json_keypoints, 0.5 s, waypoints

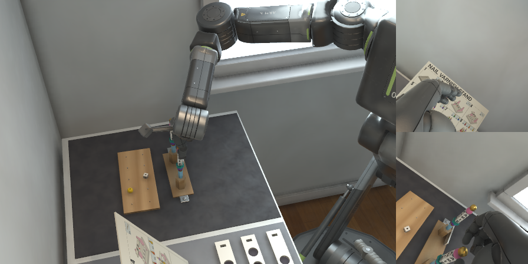R 385 -428 156, 0 0 -100, -56 -83 0, 13, tips 17 27 106, 18 66 108, 7 44 74, -10 40 66, -22 39 60. L 511 105 386, -5 -98 -17, -100 5 1, 96, tips 15 12 123, 21 -106 124, 4 -106 125, -13 -107 122, -28 -104 102. Base. Camera 944 234 1088, -48 -51 -71, -73 69 0
{"right": {"points": [385.0, -428.6, 276.5, 393.9, -414.8, 156.5, 375.7, -441.8, 156.5], "thumb": [17.3, 27.5, 106.2], "index": [17.7, 66.3, 107.9], "middle": [6.6, 43.8, 73.9], "ring": [-9.9, 39.8, 66.2], "little": [-21.6, 38.7, 59.6]}, "left": {"points": [517.7, 223.2, 407.2, 453.5, 108.2, 386.9, 569.3, 102.3, 385.6], "thumb": [15.0, 12.0, 123.1], "index": [21.1, -105.6, 124.2], "middle": [4.0, -106.2, 125.3], "ring": [-12.6, -106.9, 121.5], "little": [-28.2, -104.4, 102.2]}, "base": [0.0, 0.0, 0.000]}

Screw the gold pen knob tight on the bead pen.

{"right": {"points": [383.4, -429.8, 276.5, 383.3, -413.4, 156.5, 383.5, -446.1, 156.5], "thumb": [17.7, 27.5, 106.7], "index": [17.7, 66.2, 108.0], "middle": [6.6, 43.2, 73.4], "little": [-21.4, 38.6, 59.7]}, "left": {"points": [516.9, 223.0, 408.1, 452.7, 108.1, 387.5, 568.6, 102.1, 386.4]}, "base": [0.0, 0.2, 0.000]}
